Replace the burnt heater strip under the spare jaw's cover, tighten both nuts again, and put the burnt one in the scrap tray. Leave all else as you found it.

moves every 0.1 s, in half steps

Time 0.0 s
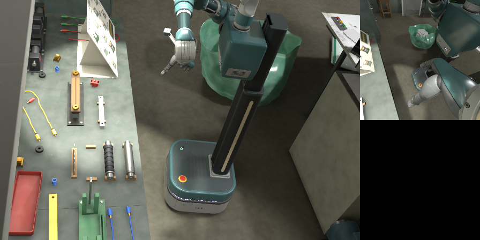C546 R542779585463592514562513577096t515488623i521606624m504606625r487607622l472604602e546722636

R502500502
hold
Ri501500500r500489501l500498501
Ri502500500m501500500r500458494l502476507
Ri502500500m502500500r502437467l506446496
Rm502500500r503450448l507439468
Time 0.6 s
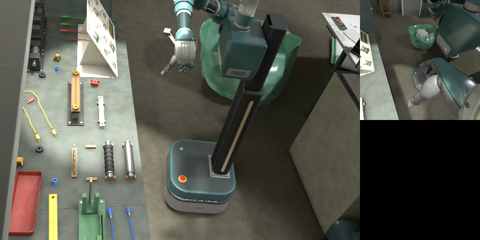C546 R542779585463592514562513577096t515488623i523605624m505606625r487576620l473589608e546722636

Rl505462455
Rl501489465
Rl500500486
Rr500501495l501500495
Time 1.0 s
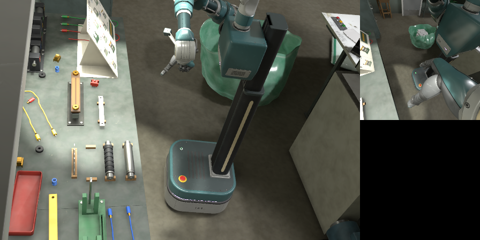C546 R542779585463592514562513577096t515488623i523606624m506606625r490539571l478538563e546722636

R502494502l501501497
R502482502l500501497e500484500
R502464502r500500499l500501499e500466500
R502450500e500454500
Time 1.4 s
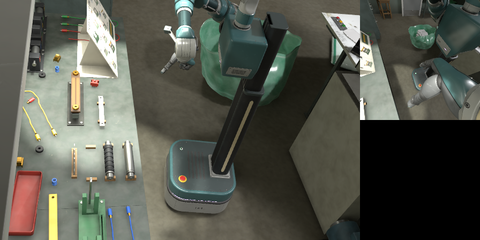C546 R542776585463592514562513577096t515488623i523606624m506606625r490540566l479539560e546718636

R502446500e500452500
R502446502e500452500
R502452502e500454500
R502454502e500456500
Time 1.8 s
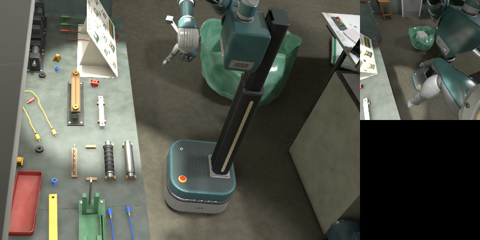C546 R542765585463592514562513577096t515488623i523606624m506606625r490540566l479539560e547709636

R502458502e500458500
R504462501e498462500
R502476502e496468499
hold
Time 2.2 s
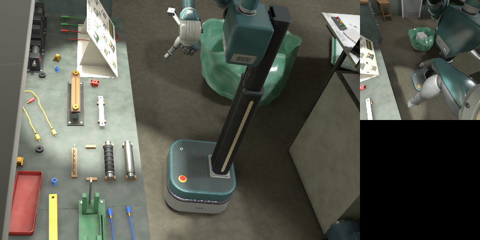C546 R542757585463592514562513577096t515488623i523606624m506606625r490540566l479539560e546700636

hold
hold
hold
hold
hold
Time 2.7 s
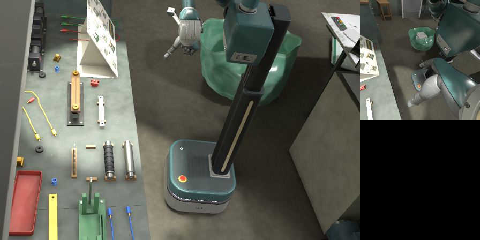C546 R542758585463592514562513577096t515488623i523606624m506606625r490540566l479539560e546700636

B504504502
B512512506
B522523511
R497502492 B531532515
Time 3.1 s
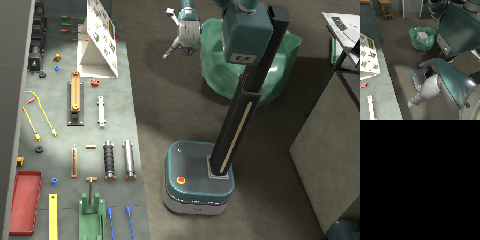C546 R541757583463592513561514578096t515488623i523606624m506606625r490540566l479539560e542700630

B539540518
B544545521
B546549523
B546549523
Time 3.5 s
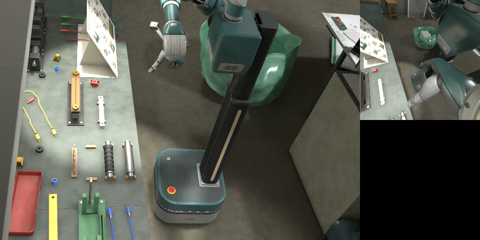C546 R525758557463592511557513581096t515488623i523606624m506606625r490540566l479539560e526700607

B545548522
B542544521
B537539519
B531531515
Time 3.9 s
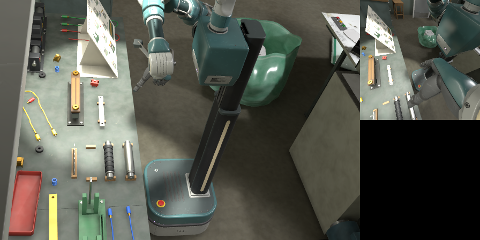C546 R514758531462592509552513585096t515488623i523606624m506606625r490540566l479539560e512700582

B522522511
B513512506
hold
hold
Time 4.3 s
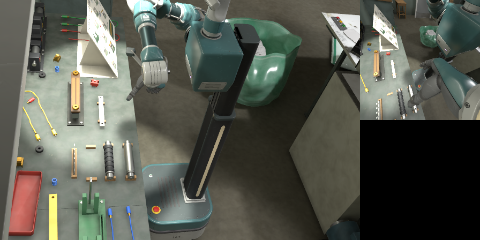C546 R510757522462592508550513586096t515488623i523606624m506606625r490540566l479539560e506699574

hold
hold
hold
hold
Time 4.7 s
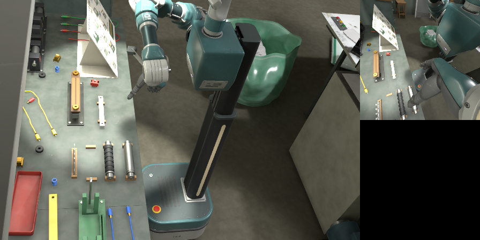C546 R510757523462592508550513586096t515488623i523606624m506606625r490540566l479539560e507700574

hold
hold
R489514510494514499500t500502501i500495501m500498500e478512516
R473534519485532496500t500507501i500489501m500492500e447534537
